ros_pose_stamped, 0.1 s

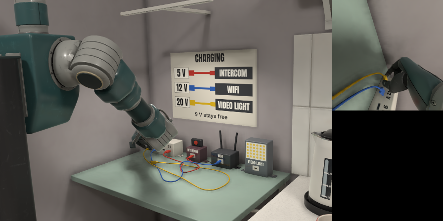R 735 27 36, 63 -23 -74, 32 95 -2, 2, tips 15 35 124, 16 59 126, 7 45 63, -10 43 56, -22 42 51. Base. Camera -595 -589 455, 92 36 -17, 35 -93 -5
pose: {position: {x: 0.7346, y: 0.0273, z: 0.0361}, orientation: {x: 0.147, y: 0.921, z: -0.067, w: 0.355}}
gripper: {position: 0.0022}
thumb: {thumb_x: 0.0148, thumb_y: 0.0351, thumb_z: 0.1240}
index: {index_x: 0.0158, index_y: 0.0594, index_z: 0.1255}
middle: {middle_x: 0.0066, middle_y: 0.0451, middle_z: 0.0629}
ring: {ring_x: -0.0098, ring_y: 0.0428, ring_z: 0.0562}
little: {little_x: -0.0220, little_y: 0.0415, little_z: 0.0509}
base: {forward: 0.0000, left: 0.0000, turn_left: 0.000}

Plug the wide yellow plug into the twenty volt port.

pose: {position: {x: 0.7374, y: 0.0265, z: 0.0362}, orientation: {x: 0.148, y: 0.921, z: -0.066, w: 0.356}}
gripper: {position: 0.0000}
thumb: {thumb_x: 0.0191, thumb_y: 0.0645, thumb_z: 0.1103}
index: {index_x: 0.0215, index_y: 0.0297, index_z: 0.1106}
middle: {middle_x: 0.0065, middle_y: 0.0452, middle_z: 0.0631}
ring: {ring_x: -0.0100, ring_y: 0.0428, ring_z: 0.0562}
little: {little_x: -0.0214, little_y: 0.0417, little_z: 0.0515}
